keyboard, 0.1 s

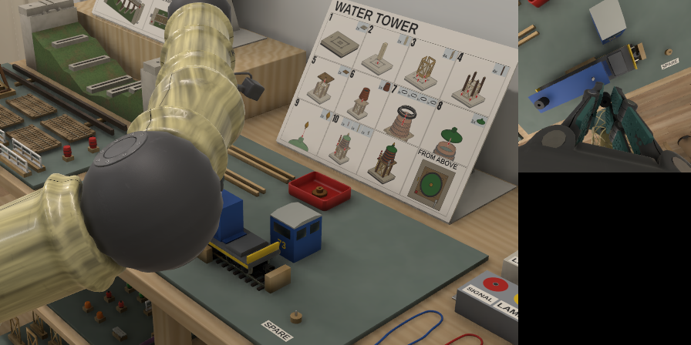R -82 577 1099, 0 100 -1, -1 -1 -100, 15. Camera 734, 0 46 89, 100 1 0

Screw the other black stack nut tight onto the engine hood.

> d2 r3 w5 q11 x15
